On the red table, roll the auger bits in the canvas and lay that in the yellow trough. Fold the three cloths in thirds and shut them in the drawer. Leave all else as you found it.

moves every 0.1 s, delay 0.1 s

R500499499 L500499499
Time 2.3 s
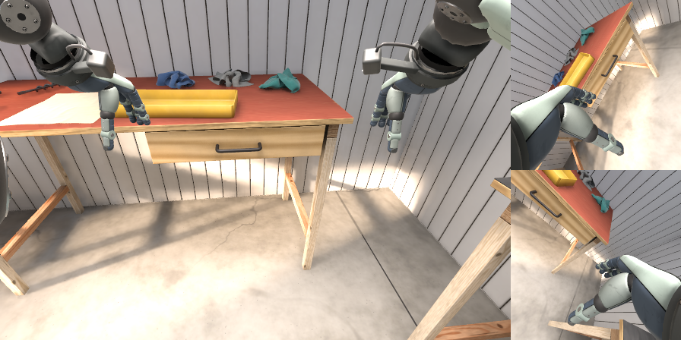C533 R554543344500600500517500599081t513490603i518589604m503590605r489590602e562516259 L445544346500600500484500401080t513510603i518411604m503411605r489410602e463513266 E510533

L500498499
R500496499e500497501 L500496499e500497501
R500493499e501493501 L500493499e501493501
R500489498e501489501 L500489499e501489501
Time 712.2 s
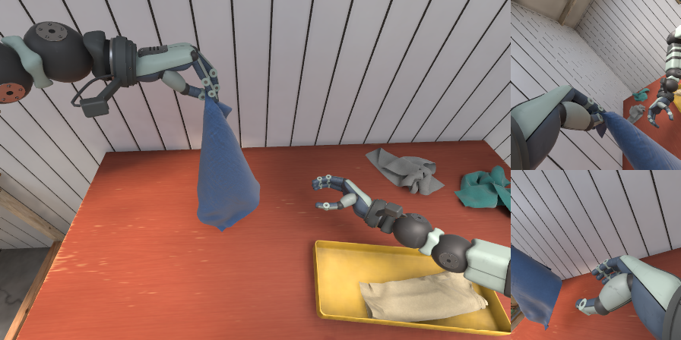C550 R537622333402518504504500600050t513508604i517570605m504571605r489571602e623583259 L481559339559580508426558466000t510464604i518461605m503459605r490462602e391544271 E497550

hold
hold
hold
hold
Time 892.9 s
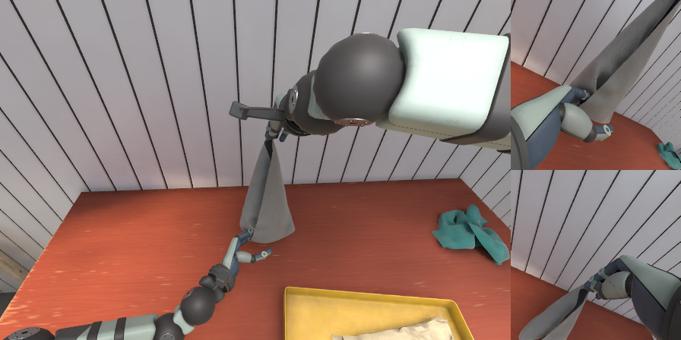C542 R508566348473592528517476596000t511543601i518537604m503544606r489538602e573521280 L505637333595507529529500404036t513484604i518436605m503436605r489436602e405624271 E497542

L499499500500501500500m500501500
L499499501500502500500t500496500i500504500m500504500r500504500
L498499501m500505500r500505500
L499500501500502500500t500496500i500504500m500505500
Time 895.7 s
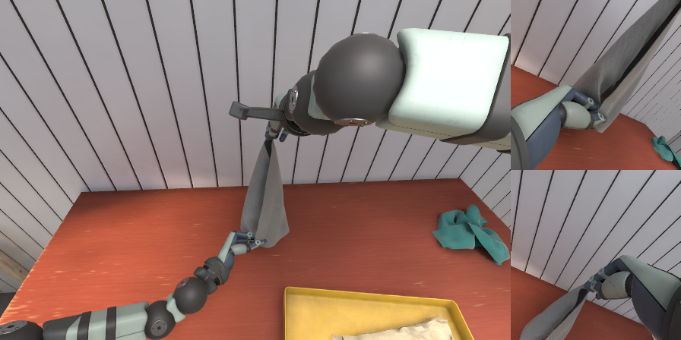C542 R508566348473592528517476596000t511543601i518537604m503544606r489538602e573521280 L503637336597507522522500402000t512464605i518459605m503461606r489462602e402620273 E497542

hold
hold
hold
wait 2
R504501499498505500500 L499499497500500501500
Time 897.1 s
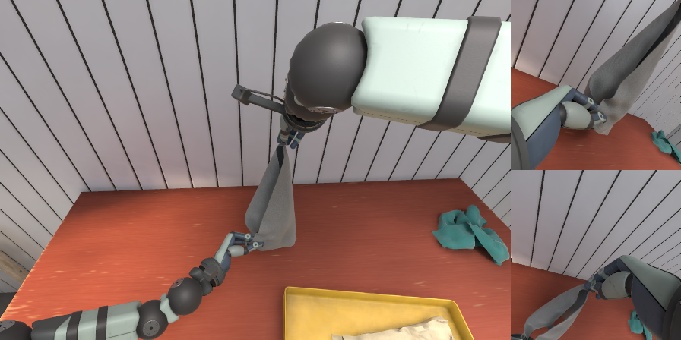C542 R515570348477596517544494589000t511543601i518537604m503544606r489538602e563516276 L501636333598511519519500402000t512464605i518459605m503461606r489462602e399617272 E497542

R509504499492511501500e487498499 L498497495500501502500
R510504499492511502500e486498499 L498498495500502501500
R510504500493511501500e486499500 L499498495500502502500
R510504500493511501500e486500501 L499498495
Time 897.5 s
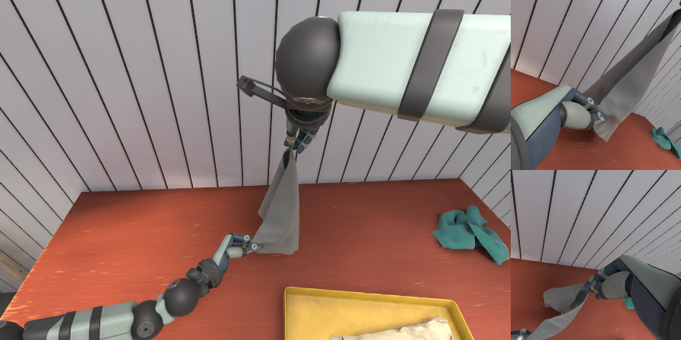C542 R518571348477597510558505581000t511543601i518537604m503544606r489538602e558515275 L500635331598513517517501401000t512464605i518459605m503461606r489462602e397615271 E497542

R510505499493511501500e485500502 L499497495500501502500
R510505499493511501500e486501503 L498497495
R510504499493511501500e485501503 L498497496500501502500
R510505499492511501500e484502503 L499499495499502502500
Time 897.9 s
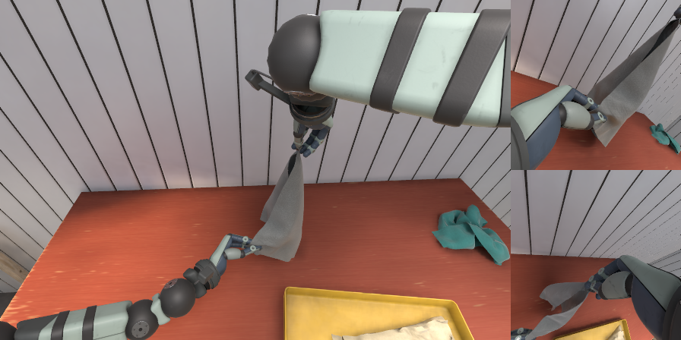C542 R522574348477597504570514570000t511543601i518537604m503544606r489538602e553515276 L500635329598515515515501401000t512464605i518459605m503461606r489462602e395614271 E497542

R510504500493512502500e484502502 L499497495500502502500
R510504499495513502500e486502501 L497495496500501503500
R510504497496514503500e490503502 L496494497500501505500
R509503496497515503500e492503503 L495492497500501506500
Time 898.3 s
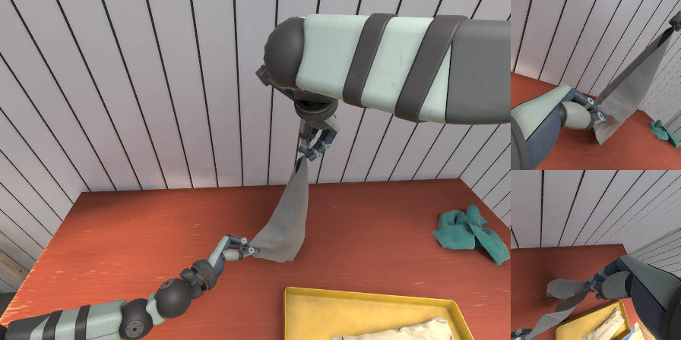C542 R526576348474597500581522555000t511544601i518537604m503544606r489538602e548515276 L498634328597519513513501401000t512464605i518459605m503461606r489462602e393611270 E497542

R509503496498515503500e492502503 L495492497501501507500
R509504497498515503500e493502503 L495492498501501506500
R509504497497516503500e493504504 L495492498500501506500
R509504497497516503500e493503504 L495492498500501506500
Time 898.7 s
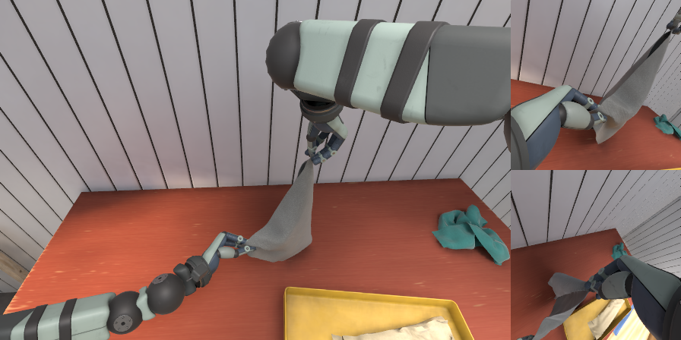C542 R529577348470595502589527535000t511544601i518537604m503544606r489538602e545516277 L496631327595528512512502401000t512464605i518458605m503461606r489462602e390605270 E497542

R509504497498515503500e495503504 L495491498500502506500
R509504496498515503500e495504504 L496492497500502506500
R509504496497515503500e494504504 L496492497500501506500
R509503497497515503500e495504505 L496492497501501507500
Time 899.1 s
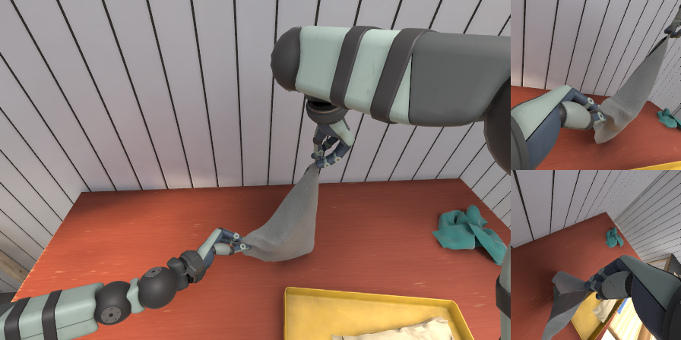C542 R532579347467594506594532514000t511544601i518537603m503544606r489538602e543517277 L494628327593536510510503401000t512464605i518458605m503461606r489462602e388600270 E497542

R509503497498515503500e498505507 L495492497501501507500
R509504496498515503500e499505506 L496493497500502506500
R509504496497516503500e498505504 L496492497500501506500
R509504496497516503500e498504505 L496492498500501506500
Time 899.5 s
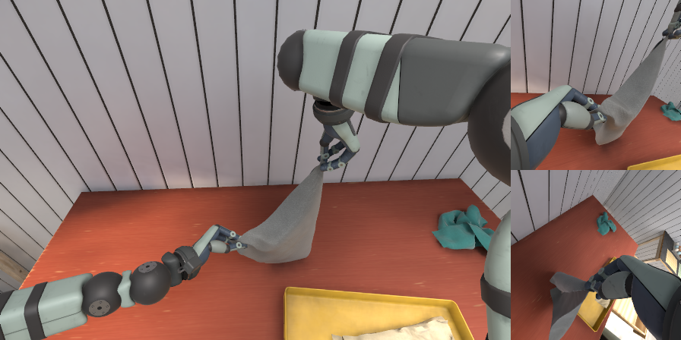C542 R535580346464593510593536492000t511544601i518537603m503545606r489538602e543518279 L491625326590544509507504400000t512464605i518458605m503461606r489462602e386595269 E497542

R509504497498515503500e500504505 L495492497501501506500
R509504497498515503500e501504505 L495492497501502506500
R508503496498515503500e501504505 L496491498500502507500
R506502496498514503500 L496487501501501507500
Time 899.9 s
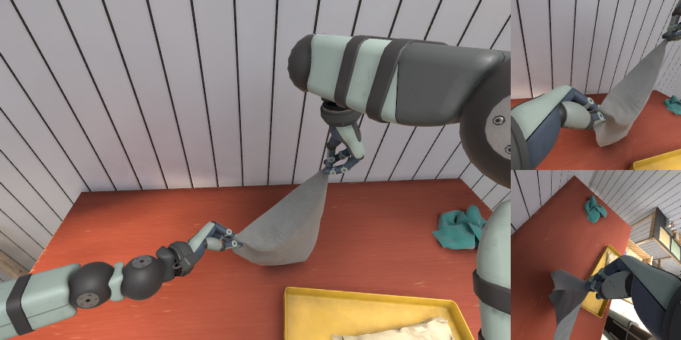C542 R538582345463592515587540470000t511544601i518537603m503545606r489538602e544519280 L489622325586551508505506400000t512464604i518458605m503461606r489462602e384590269 E497542

R505501497499513502500 L496483504502501508500
R504501497500512502500 L496481505502501508500
R504500497500512501500e500501501 L496480506502502508500
R503500497500512501500i497480488e499501501 L497481506502502508500
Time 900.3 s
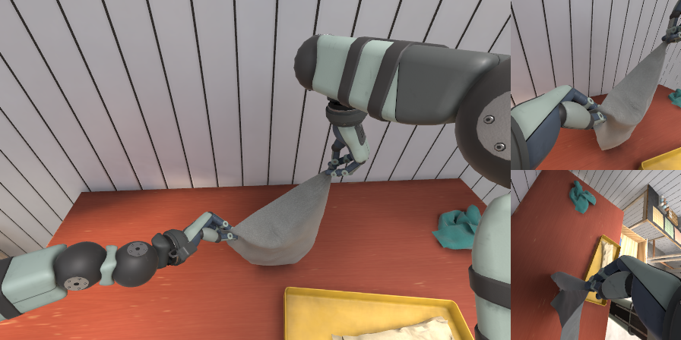C542 R540583345463591521579542455000t511544601i518537603m503545606r489538602e545519281 L486616327580560507503508400000t512464604i518458605m503461606r489462602e385582271 E497542

R503500496500513501500 L496481506502501508500
R503501496499513502500 L496481505502501508500
R503501497499512502500e501501501 L496480505502501508500e505485507
R503500497500512501500 L497480506502502509500
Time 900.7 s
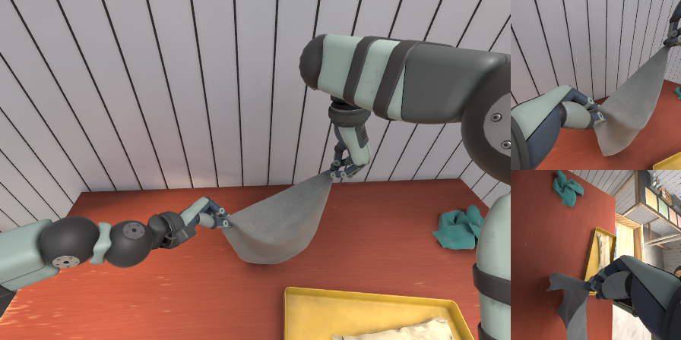C542 R541583344466590526568543440000t511544601i518537604m503545606r489538602e546520282 L484608330573568508500511401000t512464604i518458605m503461606r489462602e386575273 E497542

R504499496500512501500 L497481506502502509500
R503500496500512502500 L497481505502501508500
R503501497500512502500 L496480505502501508500
R504501498500512501500e503502502 L496480506502501508500
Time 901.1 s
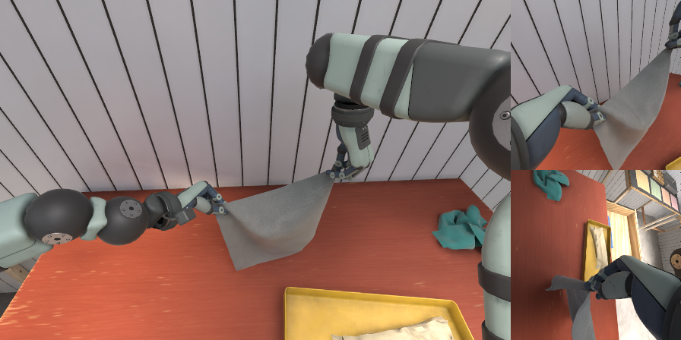C542 R542583344470590532556544430000t511544601i518537604m503545606r489538602e548520282 L482601333565576508497514401000t512463604i518458605m503461606r489462602e389567275 E497542

R503500497500512501500 L497481506502502508500
R503500497500513501500 L496481505502502508500
R503500497499512502500e505501502 L496481505502501508500
R503501497499512502500 L496481506502501508500
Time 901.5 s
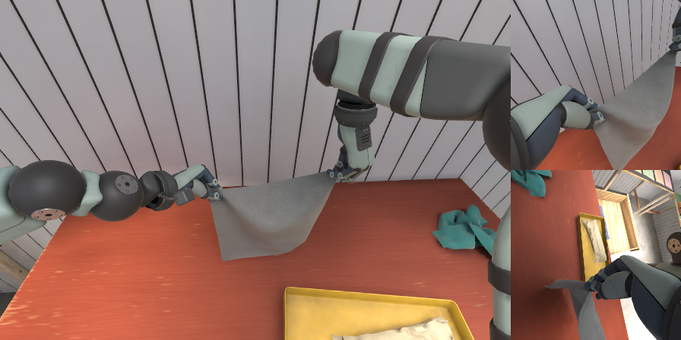C542 R543583343475590536542544421000t511544601i518537604m503545606r489538602e550519282 L480593336556582509493516402000t512463604i518458605m503461606r489462602e391560277 E497542

R503500496500512501500 L497481506502501508500
R503500497500513501500 L497481505502502508500
R503500497500512501500e505501501 L497482505502502508500
R502500498500507501500 L498488503
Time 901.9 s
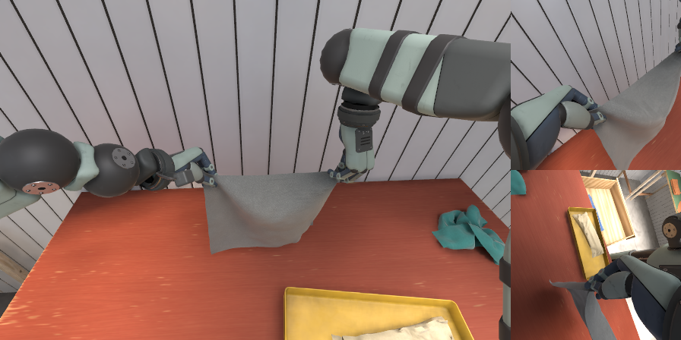C542 R544584343480589540527544414000t511544601i518537604m503545606r489538602e553520283 L477586339547588510489517402000t512463604i518458605m503461606r489462602e394554278 E497542

L500494500501500502500
hold
R500500498500500500500
L500500499
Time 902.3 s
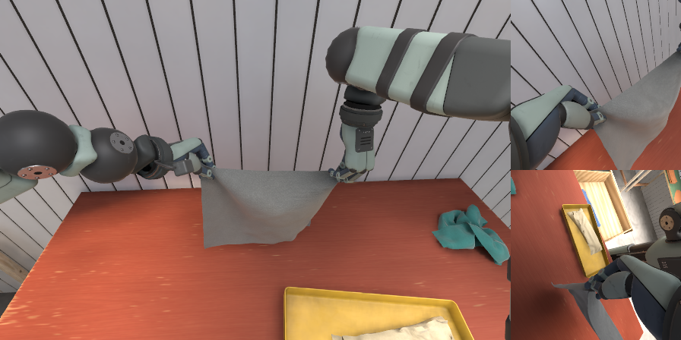C542 R544584343481589540523544413000t511544601i518537604m503545606r489538602e554519282 L477584339544589511488518402000t512463604i518458605m503461606r489462602e395553278 E497542

hold
hold
hold
hold
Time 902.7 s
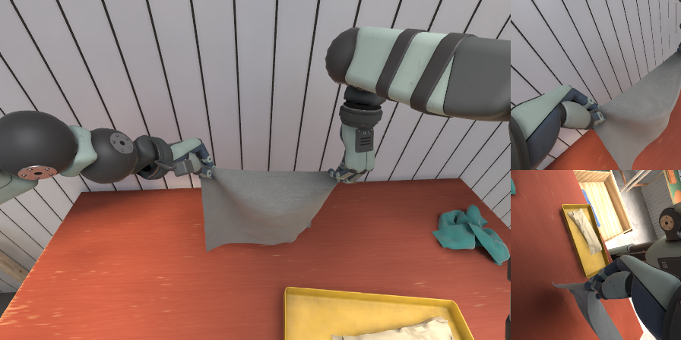C542 R544584343481589540523544413000t511544601i518537604m503545606r489538602e554519282 L477584339544589511488518402000t512463604i518458605m503461606r489462602e395553278 E497542

hold
hold
hold
hold
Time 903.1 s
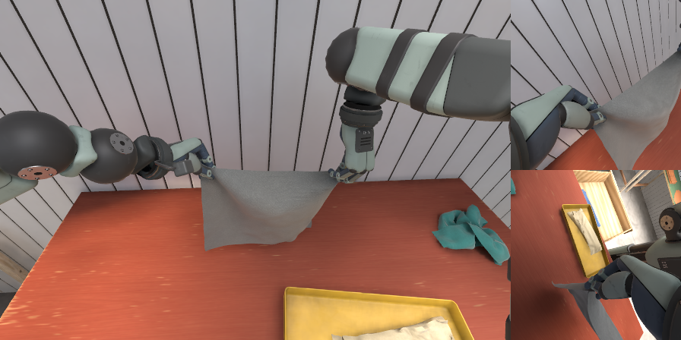C542 R544584343481589540523544413000t511544601i518537604m503545606r489538602e554519282 L477584339544589511488518402000t512463604i518458605m503461606r489462602e395553278 E497542

hold
hold
R501499498501501501500
R501499498502502502500 L500499499
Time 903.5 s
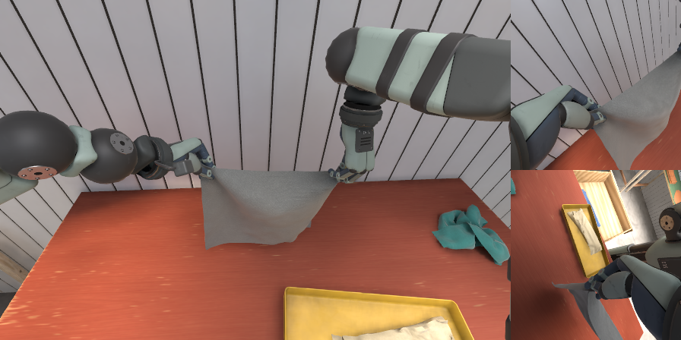C542 R544584343481589540523544413000t511544601i518537604m503545606r489538602e555519282 L477584339544589511488518402000t512463604i518458605m503461606r489462602e395553278 E497542

R502500498504503502500 L499499499499500501500
R503501498504504503500
R503500498505504503500 L500500499499500500500
R503500498505504503500 L499500499499500500500
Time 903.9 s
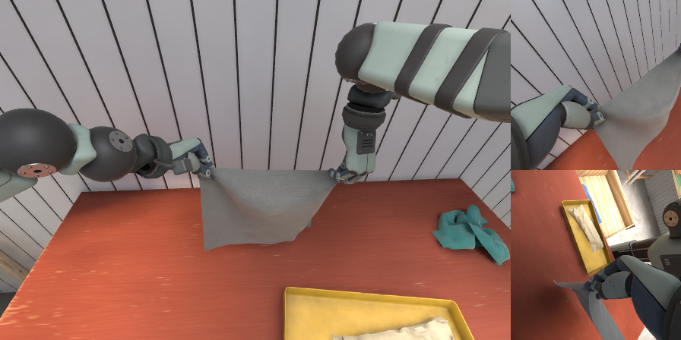C542 R545584343479586546517550415000t511544601i518537604m503545606r489538602e563519281 L476584340544589510488516402000t512463604i518458605m503461606r489462602e395553278 E497542

R502500498505504503500
R502500498504504503500 L498499498499500500500
R502500498504503503500
R501499498504503503500 L499499499499500501500
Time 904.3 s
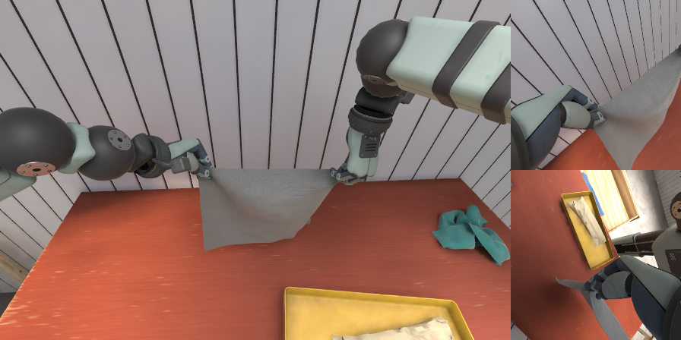C542 R545584343479583552511555417000t511544601i518537603m503545606r489538602e572520280 L475584339544590508488515402000t512463604i518458605m503461606r489462602e395553277 E497542

R501499498503503503500 L499499499499501501500
R501499498502502502500
hold
R500500499501500500500
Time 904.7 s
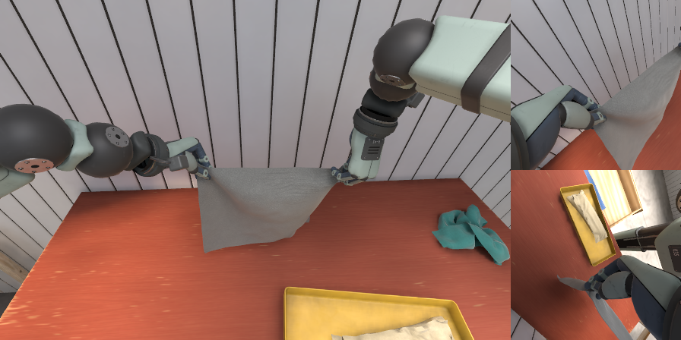C542 R545584343478580556506558419000t511545601i518536603m503545606r489538602e576521279 L475584340543590507487514402000t512463604i518458605m503461606r489462602e394553277 E497542

R500500499
L500500499
hold
hold
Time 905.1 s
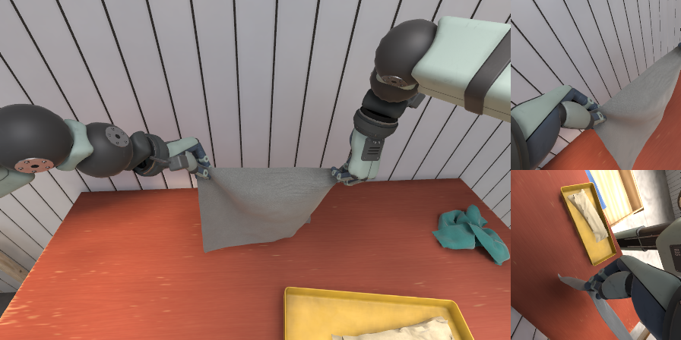C542 R545584343478580556507559419000t511545601i517536603m503545606r489538602e576521279 L475584340543590507487514402000t512463604i518458605m503461606r489462602e395553277 E497542

hold
hold
hold
hold
hold
